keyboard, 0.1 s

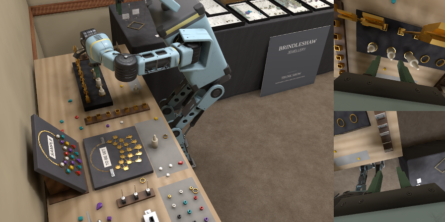R -277 754 1686, -1 100 -1, -36 1 93, 40. L -356 901 1256, 2 100 0, -37 1 93, 48. Base. Camera 1033, 1 68 73, 100 -2 0

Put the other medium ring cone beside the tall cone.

L> d12 r4 s15
